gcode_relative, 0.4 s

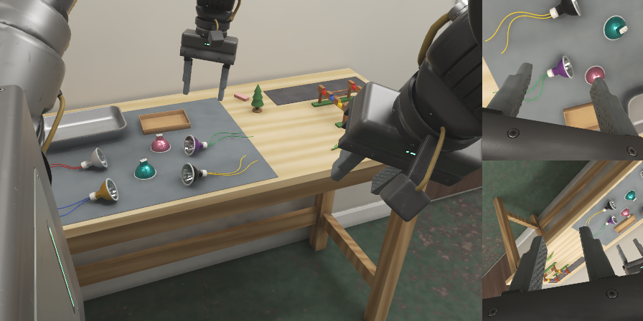R 438 109 309, 0 56 -83, -84 45 30, 36. L 422 638 180, -18 -5 -98, -89 44 14, 64. Camera 176 -202 584, 31 77 -55, 93 -36 1

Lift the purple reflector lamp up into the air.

T1 G91 G1 X-3.1 Y12.5 Z-8.6 A4.1 B20.7 C-23.8 S36.4
T2 G91 G1 X13.8 Y31.1 Z-37.3 A-6.6 B-0.7 C-29.0 S64.0
